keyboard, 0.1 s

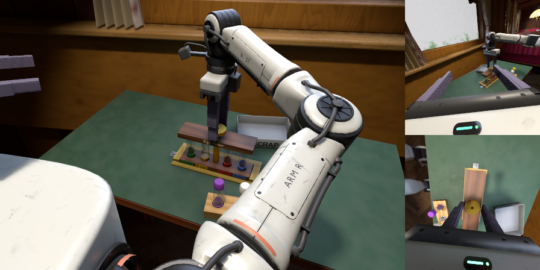R 42 432 595, 0 100 0, 41 0 91, 55. L -353 250 541, 86 13 50, 50 -2 -86, 128. Base. Camera 563, 0 60 80, 100 0 0

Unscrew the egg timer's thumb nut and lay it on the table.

R> e12
